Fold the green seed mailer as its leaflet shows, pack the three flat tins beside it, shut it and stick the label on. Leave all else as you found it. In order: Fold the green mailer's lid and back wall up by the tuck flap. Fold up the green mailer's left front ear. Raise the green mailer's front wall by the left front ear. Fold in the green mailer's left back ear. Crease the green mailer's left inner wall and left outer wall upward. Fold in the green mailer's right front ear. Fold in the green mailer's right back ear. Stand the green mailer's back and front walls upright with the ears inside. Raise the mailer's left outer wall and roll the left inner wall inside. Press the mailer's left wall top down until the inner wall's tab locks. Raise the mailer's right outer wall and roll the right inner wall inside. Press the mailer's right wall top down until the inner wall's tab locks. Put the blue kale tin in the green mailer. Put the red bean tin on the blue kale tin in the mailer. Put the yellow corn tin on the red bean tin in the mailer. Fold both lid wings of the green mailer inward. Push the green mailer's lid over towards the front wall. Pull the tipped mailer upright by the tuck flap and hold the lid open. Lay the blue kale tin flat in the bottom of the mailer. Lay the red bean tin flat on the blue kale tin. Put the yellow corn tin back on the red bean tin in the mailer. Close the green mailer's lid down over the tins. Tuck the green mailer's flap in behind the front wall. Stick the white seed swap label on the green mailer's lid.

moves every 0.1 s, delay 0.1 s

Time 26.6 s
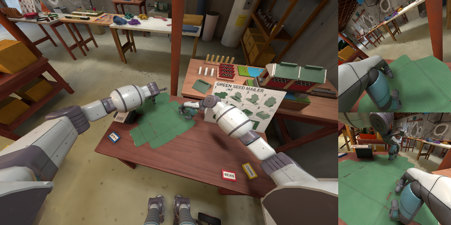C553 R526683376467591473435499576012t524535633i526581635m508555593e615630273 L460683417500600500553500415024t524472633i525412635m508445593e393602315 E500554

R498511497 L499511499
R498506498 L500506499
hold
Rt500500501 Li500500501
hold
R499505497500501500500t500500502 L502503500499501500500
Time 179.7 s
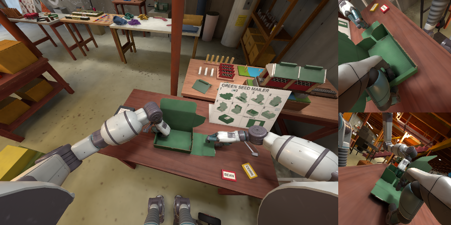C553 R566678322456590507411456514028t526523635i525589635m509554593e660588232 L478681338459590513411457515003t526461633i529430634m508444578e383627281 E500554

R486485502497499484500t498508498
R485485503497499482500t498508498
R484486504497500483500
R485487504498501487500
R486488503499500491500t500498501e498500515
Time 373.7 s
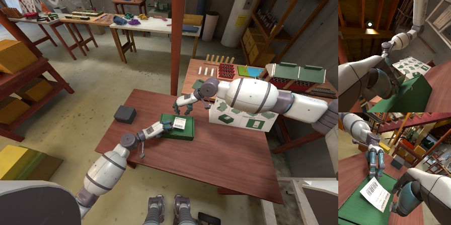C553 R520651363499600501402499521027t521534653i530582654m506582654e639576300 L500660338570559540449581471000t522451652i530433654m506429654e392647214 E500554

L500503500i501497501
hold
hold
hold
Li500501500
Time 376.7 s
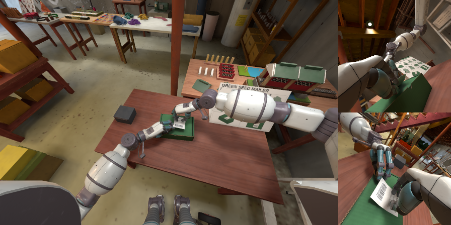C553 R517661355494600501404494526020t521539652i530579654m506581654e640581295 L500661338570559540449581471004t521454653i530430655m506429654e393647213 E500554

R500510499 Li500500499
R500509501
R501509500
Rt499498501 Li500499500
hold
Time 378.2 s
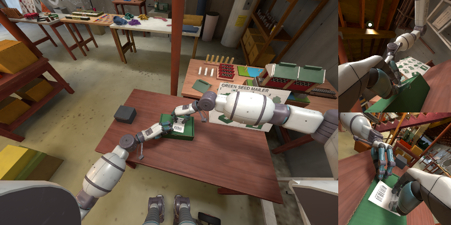C553 R516663354495600502404495526026t522535653i530582655m506582654e640582295 L498661336571558540449581471004t521454653i530430655m506429654e392646212 E500554

Rt498493501 L493500493
L494500494
L496500497
Rt498493501
L501500501
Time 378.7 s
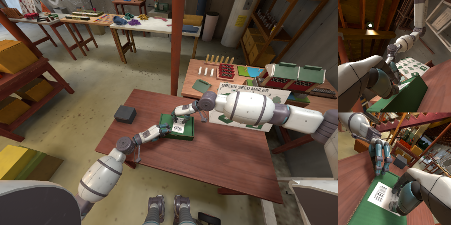C553 R516663354495600502404495526027t521535653i530582655m506582654e640582295 L495661332570559540449581471004t521454653i530430655m506429654e391645207 E500554

Rt498492501 L501500501
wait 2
Rt498492501
L500501502
Rt498492501
hold
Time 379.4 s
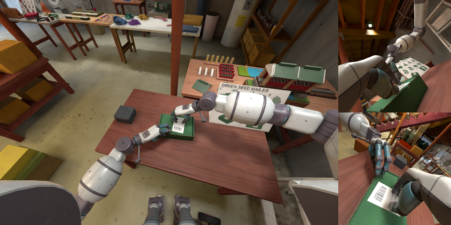C553 R516663354495600502404494526027t522534653i530582655m506582654e640583295 L495661332570558540449581471004t521454653i530430655m506429654e391645207 E500554

Rt498491501
hold
R501504500500499501500 L495497499t500503500i500496500m500497500
R499497499500496500500 L483491495t500507500i500493500m500493500
R496493494500496500500t498492502 L475486491t500510500i500490500m500490500
R493493486t499498501 L473483490t500511500i500489500m500489500e478484487
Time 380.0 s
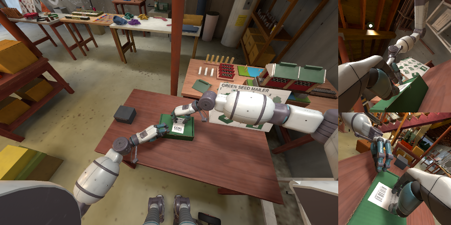C553 R516662353495600501403495523034t520527654i530582655m506582654e640582295 L490658330570559540449581471013t521458653i530425655m506425654e388643205 E500554

R494499482500499500500t501505499 L473481489500502500500t500512500i500489500m500489500
R496505484t502507499e502500498 L473477490500506500500t500512500i500489500m500489500
R498509491 L473475492499509500500t500512500i500489500m500489500
R500511497 L474473494499509500500t500511500i500489500m500489500
R500509500t500502500 L474473494500509500500t500508500i500492500
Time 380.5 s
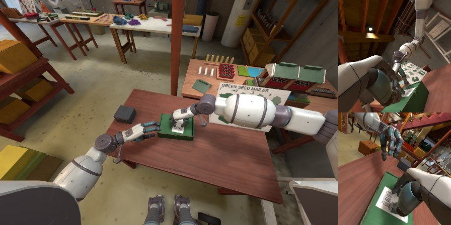C553 R513662346495600501403495522029t521532653i530582655m506582654e640582294 L476646325573559534446581475048t521476653i530408655m506407654e375634203 E500554

R500506499 L475473492500510499500
R500502498 L481479494500508499500
R500495497 L490489498e489491505
R498491493t501501500 Le495496503
R496492485
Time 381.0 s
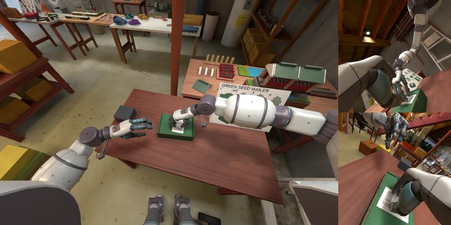C553 R514661345495600501403495522028t521534653i530582655m506582654e641582294 L467635322577559525444581482060t521482653i530402655m506402654e365626205 E500554

R496501482
R498507486
R499511493
R499511497
hold
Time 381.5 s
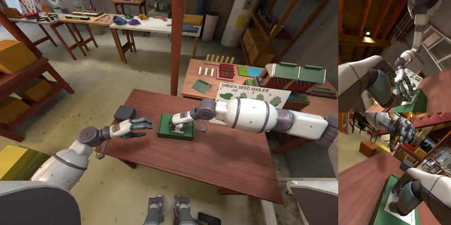C553 R512663339495600501403495522028t521534653i530582655m506582654e642583292 L467635322577558525444581482060t521482653i530402655m506402654e365626206 E500554

R500501500
R500493500
R500481501t501500500
R500478501
R500488499
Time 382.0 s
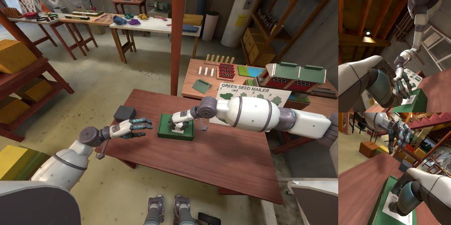C553 R512658339495600502403495522027t521534653i530582655m506582654e642582292 L467635322577558525444581482060t521482653i530402655m506402654e365626205 E500554

hold
hold
hold
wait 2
R499500500 L500501499
hold
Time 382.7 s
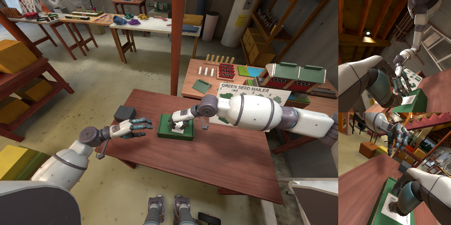C553 R512656339495600501403495522027t521534653i530582655m506582654e643581292 L467635322577558525444581482060t521482653i530402655m506402654e365626205 E500554

R500500501
hold
hold
R508506502
R515512503500499499500 L500500500
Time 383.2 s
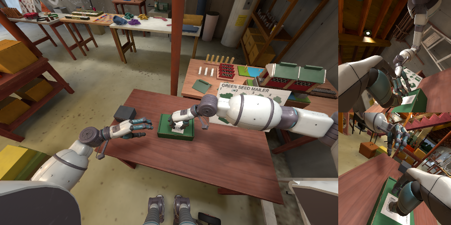C553 R512656339495600501403495522027t522534653i530582655m506582654e643581292 L467636322577558525444581482060t521482653i530402655m506402654e365626205 E500554

R515516503
R510515502e501499498
R505513501500500499500
R501509501
R500503501
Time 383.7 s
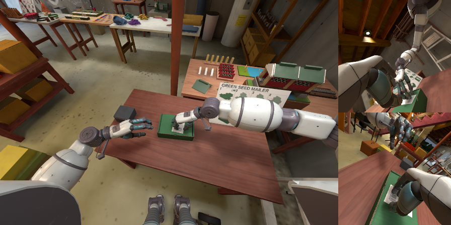C553 R518663341496600501402496521028t522534653i530582655m506582654e644581290 L467636322577558525444581482060t521482653i530402655m506402654e365626205 E500554

R501499502
R501494507
R502490514
R504492522
R506498527
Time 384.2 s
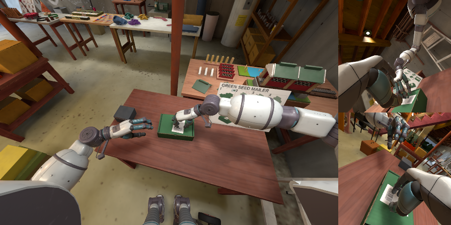C553 R518660345496600501402496521028t522534653i530582655m506582654e644580291 L467636322577558525444581482060t521482653i530402655m506402654e365626205 E500554

R504506520
R502511510
R501511502
R500506500
R499501501
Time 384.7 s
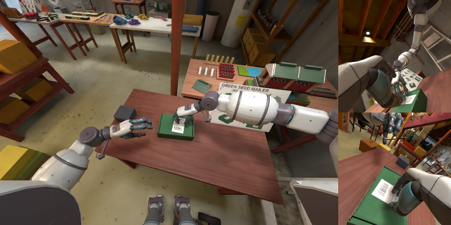C553 R520663352497600501402496521027t522534653i530582655m506582654e642581294 L467636322577558525444581482060t521482653i530402655m506402654e365626206 E500554

R498497503t499499500
R496493509500500501500
R494492514
R493497517500500501500e492499511
R493503517
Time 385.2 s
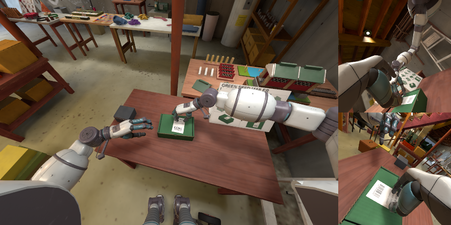C553 R518660356496600501402496521028t521533653i530582655m506582654e640580296 L467636322577558525444581482060t521482653i530402655m506402654e365626205 E500554

R495508511500500501500
R498512504
R500509500
R500506499t499501500
R500495500
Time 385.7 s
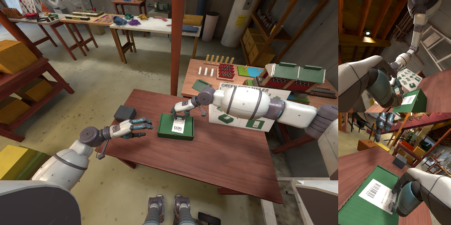C553 R516662361496600501402495521028t521534653i530582655m506582654e637582300 L467636322577558525444581482060t521482653i530402655m506402654e365626206 E500554

R500483500t500500501
R500482501
R500491500501500501500
R500500498
hold
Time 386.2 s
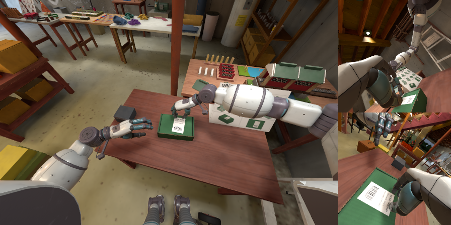C553 R516657360495600501402495521028t521534654i530582655m506582654e638580299 L467636322577558525444581482060t521482653i530402655m506402654e365626205 E500554

R500497500499501500500t501498499i500501500m500501500
R501479501498506499500t500495499i500505500m500505500
R503459502497511497500t500492500i500508500m500508500e507478502
R505448502496513497500t500490500i500509500m500509500e508473503
R506448502495514497500e507475502
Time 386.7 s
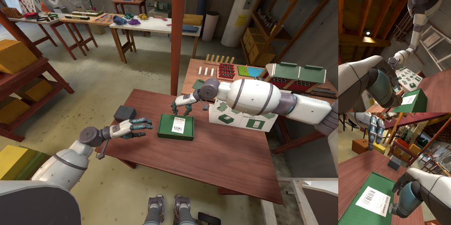C553 R517646361497600499405498531039t521528653i530588655m506588654e640576299 L467636322577558525444581482060t521482653i530402655m506402654e365626205 E500554

R512452504494516496500e508477500
R520453509494518496500t500499500e509475498
R528460512493520496500
R535465516492523495500
R539471517492523494500
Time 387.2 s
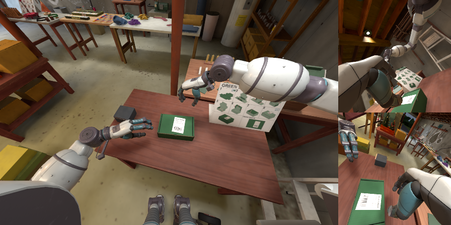C553 R529620365502599486423510564049t521523653i530593655m506593654e646560297 L467636322577558525444581482060t521482653i530402655m506402654e365626205 E500554

R542476519493522495500
R544478520493522495500
R545478520493522494500e507482494
R545481520492523494500e505483495
R546484520493522495500e504486496
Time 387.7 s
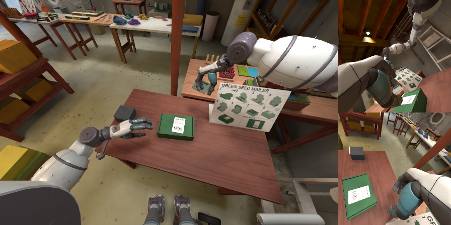C553 R550608373502596473453524585049t521523653i530593655m506593654e650554293 L467636322577558525444581482060t521482653i530402655m506402654e365626205 E500554

R547489520494519495500e505490494
R548494519495515496500e504493495
R549495520496512496500
R549500520496511497500
R549503520497510497500
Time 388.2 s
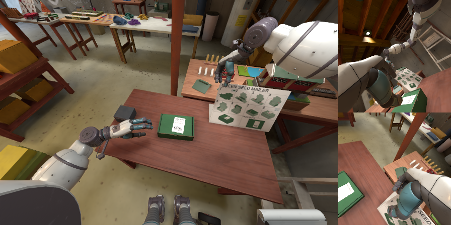C553 R576604384498593463483536592049t521523653i530593655m506593654e652549290 L467636322577558525444581482060t521482653i530402655m506402654e365626205 E500554

R549503520497510497500
R549504519497510497500e501497499
R549505519497510497500e500496501
R549505520497510497500e498497503
R548505520497510497500
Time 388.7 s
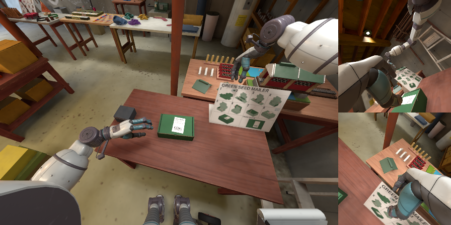C553 R602605393494590458502542591049t521523653i530593655m506593654e653548289 L467636322577558525444581482060t521482653i530402655m506402654e365626205 E500554

R548504520497510496500
R546505518497509496500
R529503512499506498500
R510501504
hold
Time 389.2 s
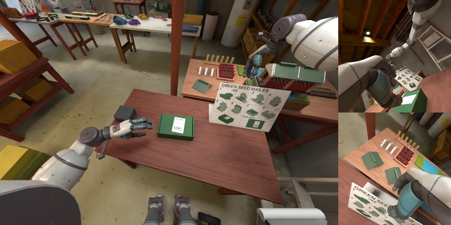C553 R622607402490589455517547587049t521523653i530593655m506593654e651548292 L467636322577559525444581482060t521482653i530402655m506402654e365626205 E500554

hold
hold
hold
R496510496
R493520492500501500500
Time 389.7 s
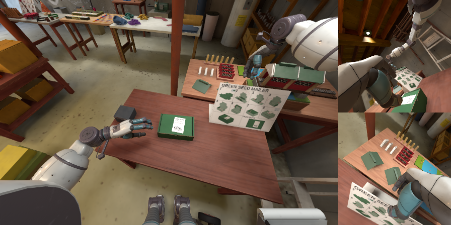C553 R622607402491589455517546587049t521523653i530593655m506593654e651548292 L467636322577558525444581482060t521482653i530402655m506402654e365626205 E500554

R492524489
R494522489e505503492
R496521490
R497520490
R497519490
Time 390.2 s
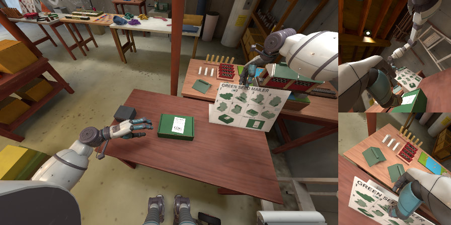C553 R619619396491589455518546587049t521523653i530593655m506593654e653551289 L467636322577558525444581482060t521482653i530402655m506402654e365626205 E500554

R498518490
R499512494
hold
hold
R500500500
Rt500502500i500498500m500499500
